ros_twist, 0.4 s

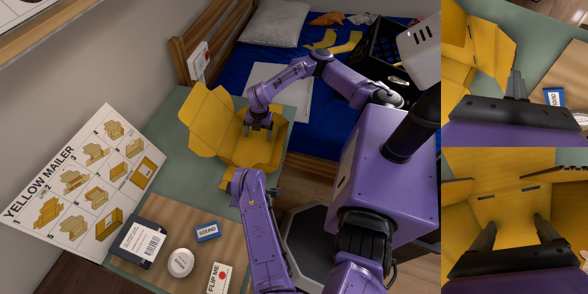R 441 -106 15, 0 0 -100, -99 -13 0, 80. L 398 191 63, 27 -21 -94, -15 96 -25, 0. Base. Camera 249 468 751, 33 -50 -80, -89 -44 -10

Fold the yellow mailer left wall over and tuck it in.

right_twist: {linear: {x: 0.000, y: 0.000, z: 0.000}, angular: {x: 0.00, y: 0.00, z: 0.00}}
right_gripper: {position: 0.080}
left_twist: {linear: {x: 0.018, y: -0.083, z: 0.067}, angular: {x: -0.66, y: -0.19, z: 0.01}}
left_gripper: {position: 0.000}
cmd_vel: {linear: {x: 0.000, y: 0.000}, angular: {z: 0.000}}
